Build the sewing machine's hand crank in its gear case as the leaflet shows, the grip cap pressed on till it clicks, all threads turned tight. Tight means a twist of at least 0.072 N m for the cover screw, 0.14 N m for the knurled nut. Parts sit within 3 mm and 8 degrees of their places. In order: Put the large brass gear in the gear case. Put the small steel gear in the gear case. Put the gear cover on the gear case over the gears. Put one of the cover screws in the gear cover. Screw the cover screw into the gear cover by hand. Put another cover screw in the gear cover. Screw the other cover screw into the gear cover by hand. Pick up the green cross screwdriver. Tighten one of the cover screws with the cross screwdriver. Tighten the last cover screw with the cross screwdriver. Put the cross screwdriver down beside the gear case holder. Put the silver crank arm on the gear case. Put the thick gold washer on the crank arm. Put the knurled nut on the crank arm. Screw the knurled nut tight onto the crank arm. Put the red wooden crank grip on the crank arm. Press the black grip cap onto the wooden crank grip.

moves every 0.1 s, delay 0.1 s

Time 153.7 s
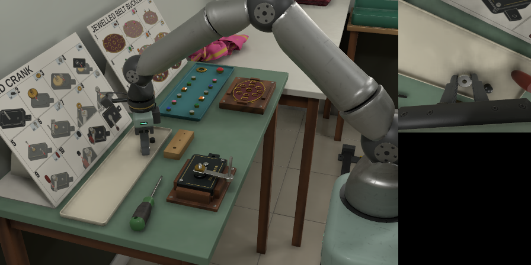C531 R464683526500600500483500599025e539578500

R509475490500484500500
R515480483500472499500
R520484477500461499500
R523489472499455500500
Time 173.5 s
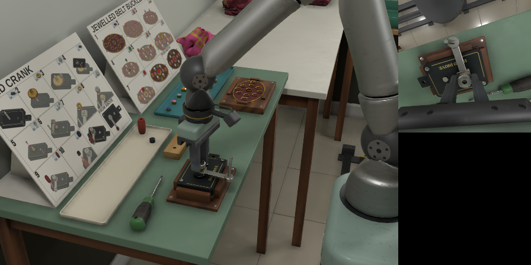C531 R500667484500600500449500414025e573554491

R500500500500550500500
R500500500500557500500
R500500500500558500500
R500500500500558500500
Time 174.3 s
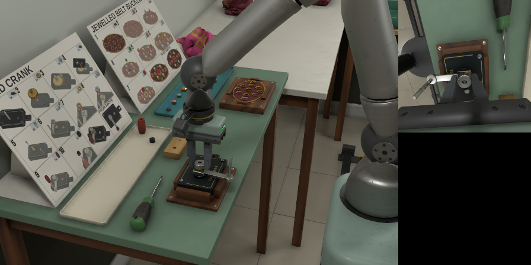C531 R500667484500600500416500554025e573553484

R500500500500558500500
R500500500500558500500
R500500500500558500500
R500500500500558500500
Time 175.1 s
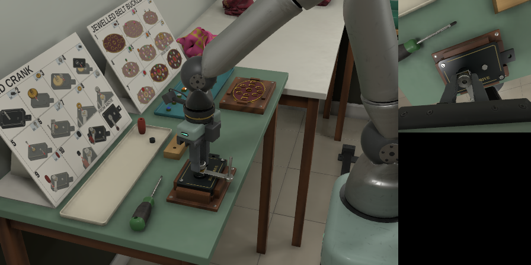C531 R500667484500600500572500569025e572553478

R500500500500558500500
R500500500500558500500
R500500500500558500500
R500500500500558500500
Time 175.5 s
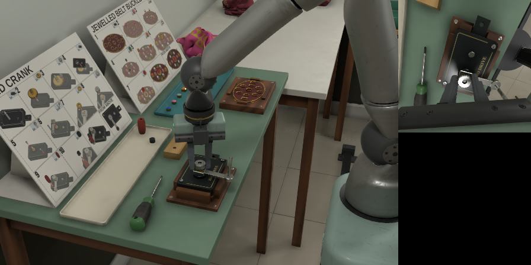C531 R500667484500600500599500487025e572553475

R500500500500558500500
R500500500500558500500
R500500500500554500510
R500500500500532500509
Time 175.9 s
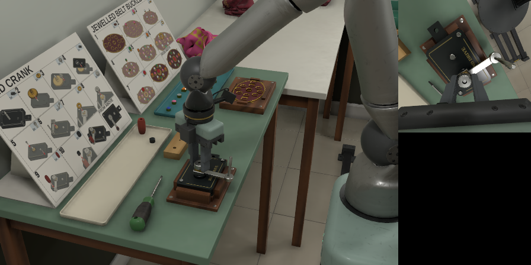C531 R500667484500600500552500414025e571553473

R500500500500510500500
hold
R500500500500496500500
R500500500500475500500
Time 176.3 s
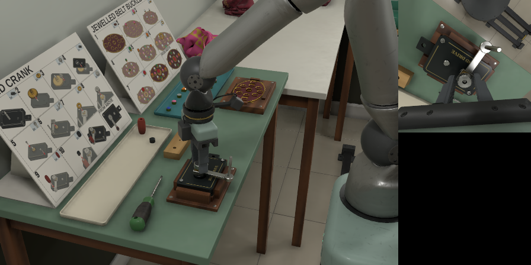C531 R500667484500600500536500407034e571553473

R500500500500453500500
R500500500500444500500
R500500500500442500500
R500500500500442500500
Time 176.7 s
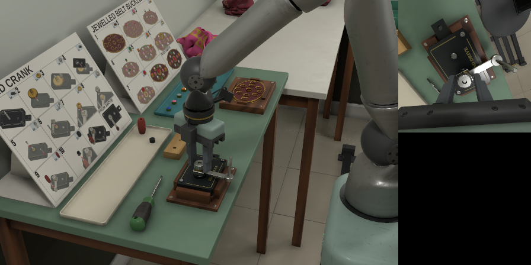C531 R500667484500600500588500452034e572553475

R500500500500442500500
R500500500500442500500
R500500500500442500500
R500500500500442499500
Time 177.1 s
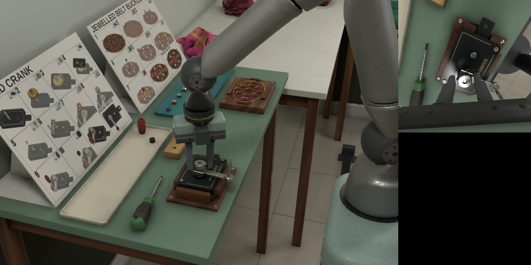C531 R500667484500600500592500539034e572553477

R500500500500442499500
R500500500500443500500
R500500500500443500500
R500500500500442500500
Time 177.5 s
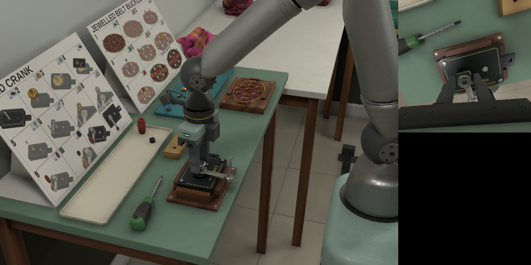C531 R500667484500600500527500596034e572553480

R500500500500442500500
R500500500500442500500
R500500500500442500500e500501510
R500500500500442500500
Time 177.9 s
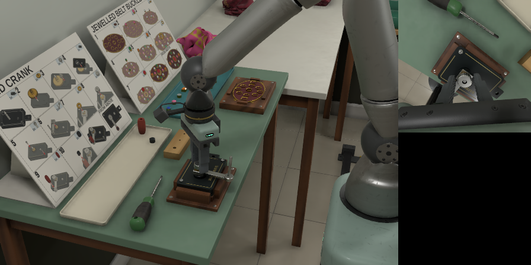C531 R500667484500600500441500581034e572553483

R500500500500443500500
R500500499500443500500
R500500501500442500500
R500500501500442500500
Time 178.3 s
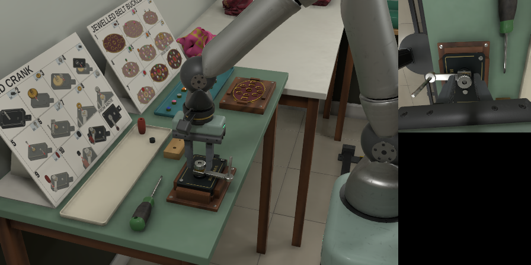C531 R500667484500600500400500505034e572554487

R500500500500442500500
R500500499500442500500
R500500500500446500466
R500500500500467500500
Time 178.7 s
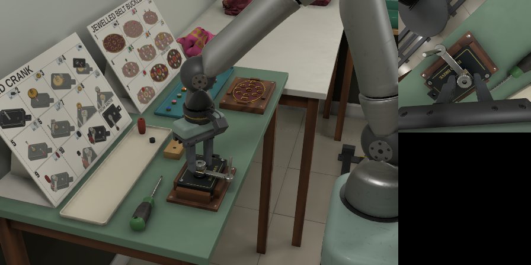C531 R500667484500600500434500425034e573554491

hold
hold
R500500500500504500500
R500500500500523500500
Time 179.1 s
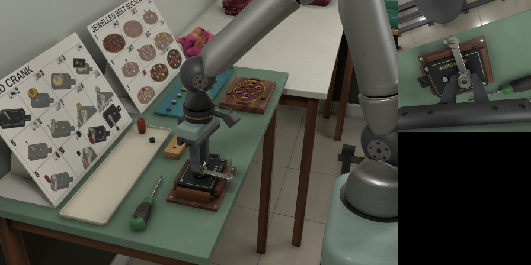C531 R500667484500600500448500414026e573554491

R500500500500544500500
R500500500500552500500
R500500500500553500500
R500500500500553500500
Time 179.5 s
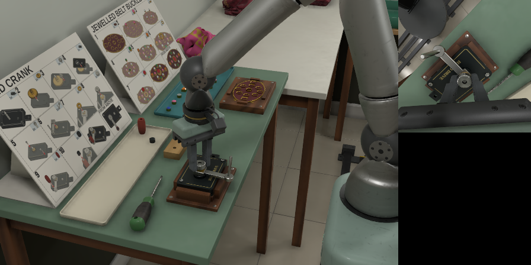C531 R500667484500600500407500463026e572554487

R500500500500553500500
R500500500501553500500
R500500500501554500500
R500500500500554500500
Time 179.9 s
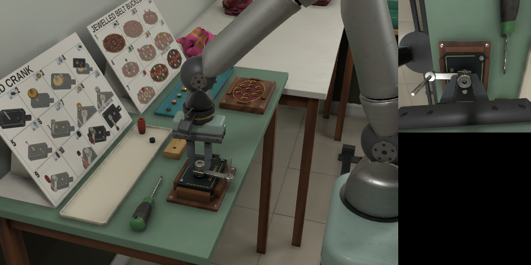C531 R500667484500600500410500544026e572554484

R500500500500553500500
R500500500500553500500
R500500500500553500500
R500500500500553500500
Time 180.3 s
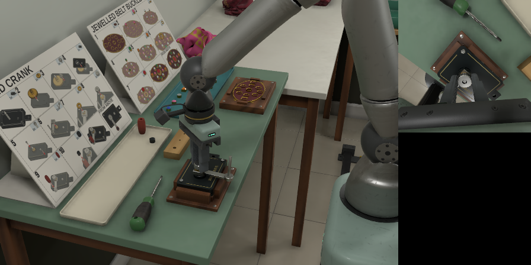C531 R500667484500600500472500596026e572553481

R500500500500553500500
R500500500500553500500
R500500500500554500500
R500500500500553500500
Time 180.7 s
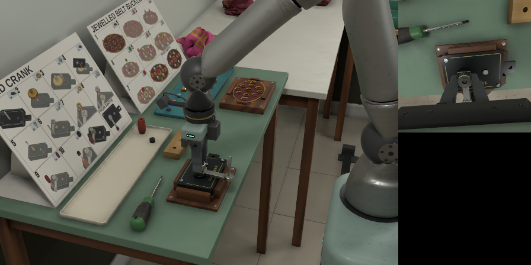C531 R500667484500600500551500586026e572553479

R500500500500553500500
R500500500500553500500
R500500500500553500500
R500500500500554500500
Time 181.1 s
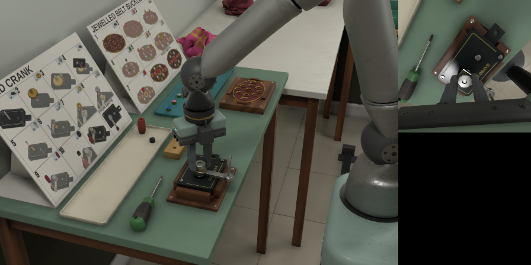C531 R500667484500600500598500521026e572553476

R500500500500550500500
R500500500500530500500
R500500500500510500500
hold
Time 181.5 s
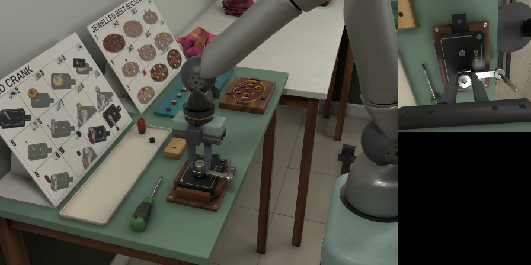C531 R500667484500600500593500464025e571553475

R500500500500501500500
R500500500500503500500
R500500500500513500500
R500500500500524500500
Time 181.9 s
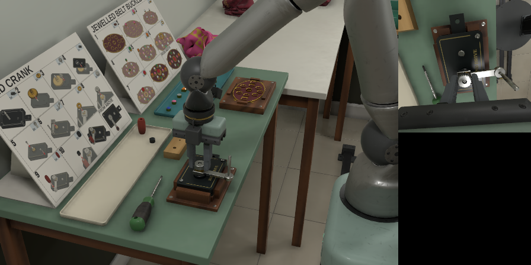C531 R500667484500600500592500460025e571553475

R500500500500528500500
R500500500500527500500
R500500500500517500500
hold
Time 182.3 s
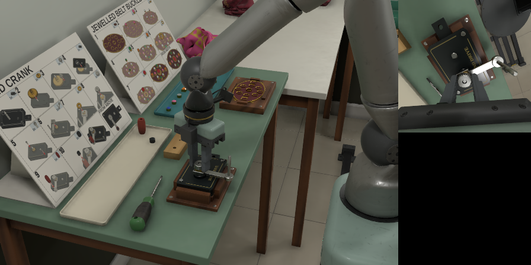C531 R500667484500600500571500429026e571553474

hold
R500500500500501500513
hold
hold
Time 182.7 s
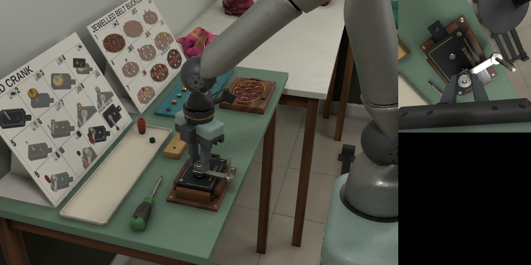C531 R500667484500600500569500428038e571553474

hold
hold
hold
R500487501500499500500
R498475503500497500500
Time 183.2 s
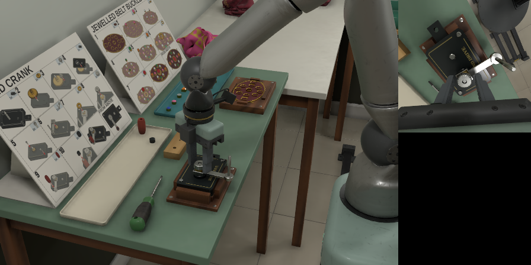C531 R500665484500600500569500428038e573553474

R494474511500490500500
R488482520500481500500
R481493530500471500500
R476502538500463500500
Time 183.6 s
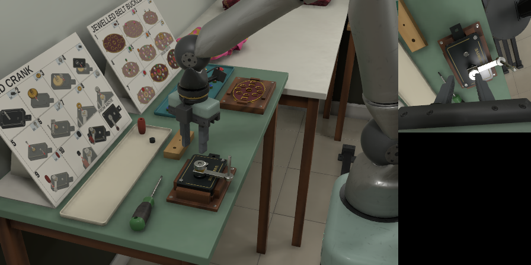C531 R495657493500600500587500450038e572553476

R473508543500460500500
R473509544501458500497
R473509544501457500497
R473509544500458500500e475519531
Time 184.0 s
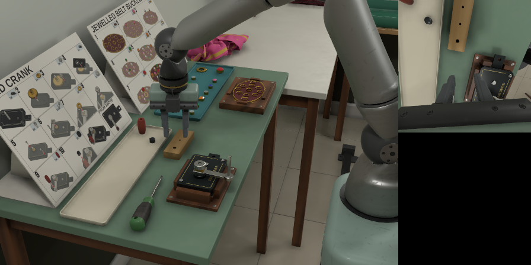C531 R483661512500600500599500512035e558560486

R473509544500458500500
R474509544500458500500
R473509543500457501500
R473510543500458501500
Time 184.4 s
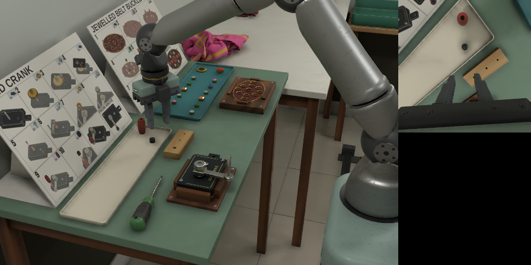C531 R471665532500600500571500570035e548570501

R475509541500460500500
R477508537500464500500
R483506529500473501500
R489504518501482501500
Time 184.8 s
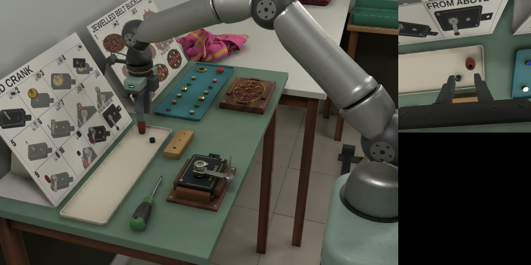C531 R461668548501600499525501597035e540583513

R495501508501491501500
R498501502
R500500500500500500500
hold
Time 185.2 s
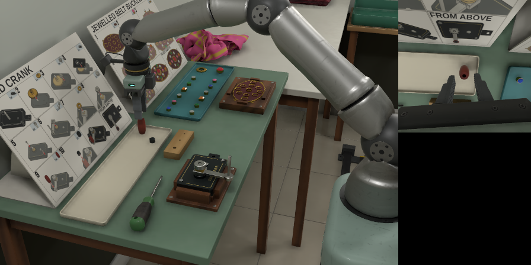C531 R460669550500600500517500599035e539585515

R500501500
R500507500
R500515499
R500519499
R500518500
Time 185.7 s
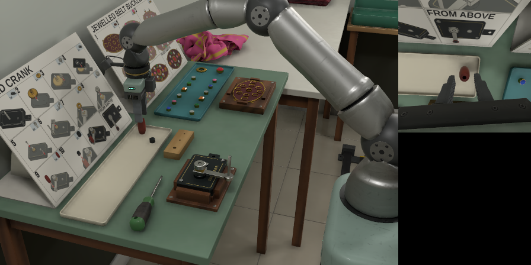C531 R460673550500600500517500598035e538587515

R500516500
R500512500
R500506500
hold
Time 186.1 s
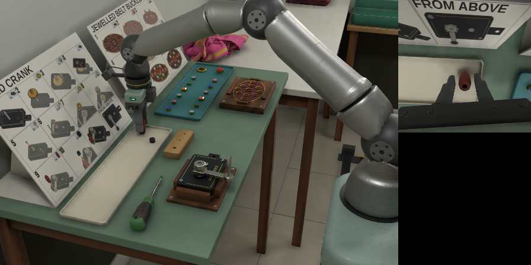C531 R460679550500600500517500598035e537589516

hold
R500500500500500500465
hold
hold
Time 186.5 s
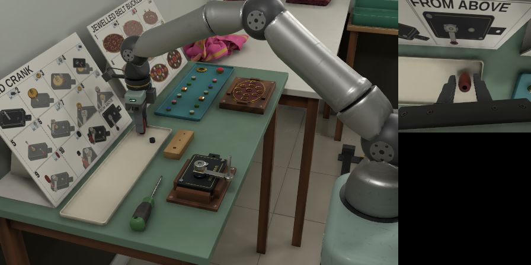C531 R460679550500600500517500598021e537589516

hold
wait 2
R505491494
R511483486
R520480475
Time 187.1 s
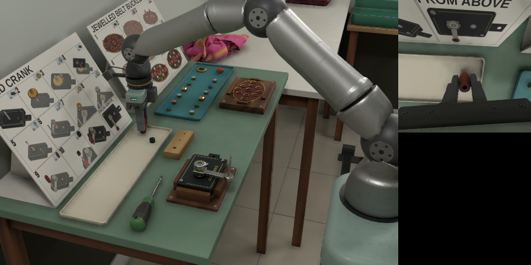C531 R462676547500600500518500598021e540584514

R527483466
R530482461
R530482461
R530483462
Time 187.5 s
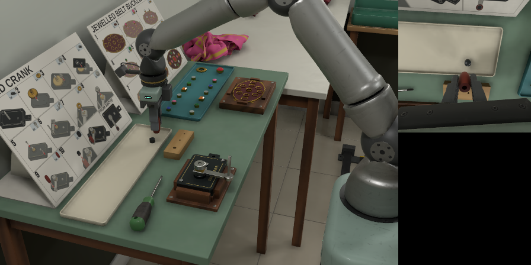C531 R475668531500600500518500598021e551569504

R530483462
R530483462
R530483461
R531483462
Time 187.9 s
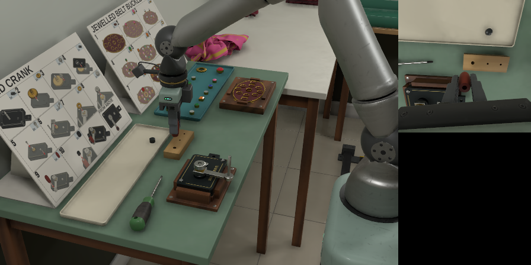C531 R488660514500600500518500598021e565558493

R530482462
R530482462
R530483462
R530483461
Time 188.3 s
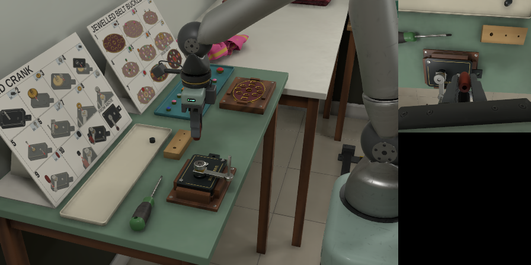C531 R502653497500600500517500598021e581551482

R530483462
R528484464
R524487468
R515497480
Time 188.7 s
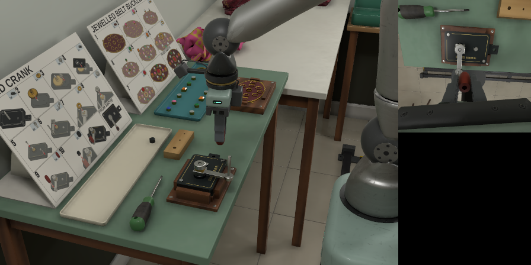C531 R515646481500600500518500598021e596548473

R507506491
hold
hold
hold
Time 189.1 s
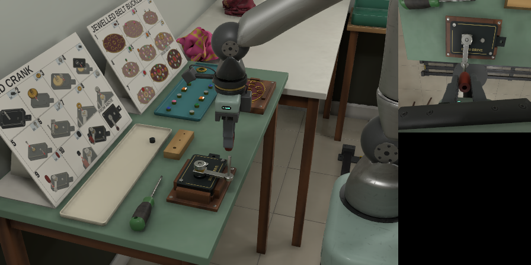C531 R517647479500600500517500598021e597548472

hold
hold
R501507499
R503513499
R502512499
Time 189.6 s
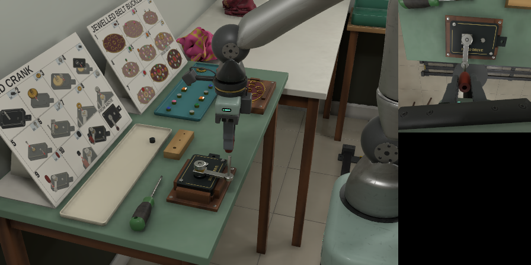C531 R517650478500600500518500598021e596548472

R501508500
R500504500
hold
hold
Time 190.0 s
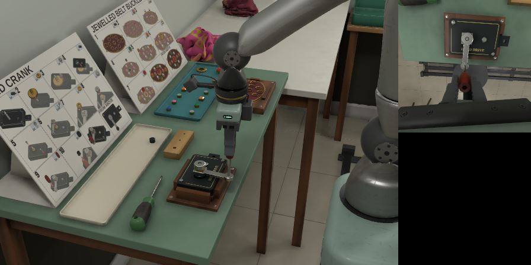C531 R517652478500600500517500598021e595548473

R500509500
R500519500
R499523500
R499522500
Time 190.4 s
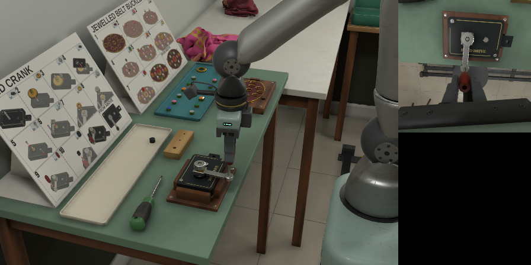C531 R517659478500600500517500598021e591549474

R500518500
R500513500
hold
R499502500
